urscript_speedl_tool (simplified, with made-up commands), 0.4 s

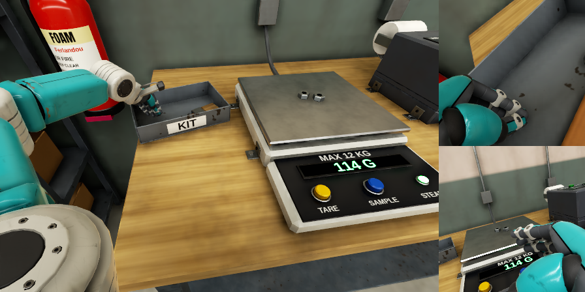R 234 147 54, -73 33 59, 55 -23 80, 63, tips 10 -8 81, 14 69 82, 3 70 83, -8 70 80, -19 69 68. L -159 300 456, 34 94 8, 21 1 -98, 0, tips 8 -32 81, 12 -34 83, 2 -33 82, -8 -32 80, -18 -34 72. Head 46 42. Camera 335, 0 68 74, 100 0 0

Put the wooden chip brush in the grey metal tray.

right: speedl(in_tool([0.000, 0.000, 0.000, 0.00, 0.00, 0.00]), a=5)
right: rq_move(0)
right: set_thumb([0.000, 0.000, 0.000])
right: set_index([0.000, 0.000, 0.000])
right: set_middle([0.000, 0.000, 0.000])
right: set_ring([0.000, 0.000, 0.000])
right: set_little([0.000, 0.000, 0.000])
left: speedl(in_tool([0.043, 0.007, 0.002, -0.02, -0.18, -0.33]), a=5)
left: rq_move(118)
left: set_thumb([-0.005, 0.095, 0.019])
left: set_index([0.003, -0.069, 0.010])
left: set_middle([0.001, -0.052, 0.006])
left: set_ring([0.002, -0.048, 0.000])
left: set_little([0.001, -0.049, 0.001])
set_head([0.00, 0.00])
